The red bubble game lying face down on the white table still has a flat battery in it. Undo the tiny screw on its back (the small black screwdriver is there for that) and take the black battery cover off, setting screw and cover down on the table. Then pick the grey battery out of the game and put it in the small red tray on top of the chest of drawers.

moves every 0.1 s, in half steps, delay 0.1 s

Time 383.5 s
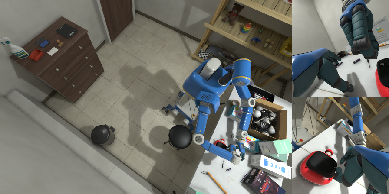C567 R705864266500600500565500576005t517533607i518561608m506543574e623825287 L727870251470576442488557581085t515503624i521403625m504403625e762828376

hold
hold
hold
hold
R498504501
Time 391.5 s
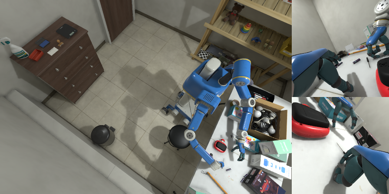C567 R681883232500600501599500488009t518530607i518564607m507543569e605827295 L727870251470576442488557581085t515503624i521403625m504403625e762828376

Rm500500503
Rm500500502
hold
Rm500500501
hold
R500488503e503492498 L500488503e496494498
R500474503e503478498 L500476503e496480498
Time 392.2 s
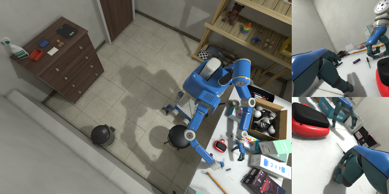C567 R681883232500600501599500488009t518530606i517565608m507543574e605827295 L727870251470576442488557581085t515503624i521403625m504403625e762828376

R500458503e503464498 L500460503e496464498
R500446503e502456499 L500446503e500452497
R500444503e502456499 L501442504e502450496
R501448502e503458498 L500448503e500452497
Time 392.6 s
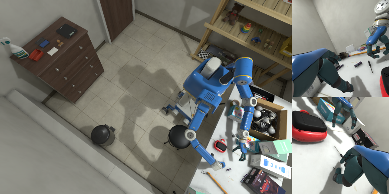C567 R681876232500600501599500489009t518530606i517565608m507543574e605821295 L727863251470576442488557581085t515503624i521403625m504403625e763821376

R501458502e504462499 L500458503e495460496
R500460503e504462499 L500460503e493462498
R500454503e503458500 L500454503e496456498
R500452503e503460500 L500454503e496456498
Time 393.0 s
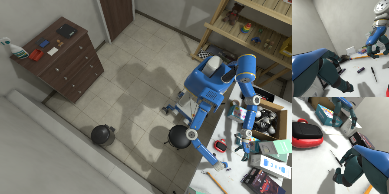C567 R681867232500600501599500488009t518530606i517565608m507543574e605812295 L727854251470576442488557581085t515503624i521403625m504403625e763812376

R500454503e503460500 L501454504e496458498
R500456503e504460499 L501454504e496458498
R500454503e504458499 L500454503e495456496
R500460503e504460499 L500460503e490462497
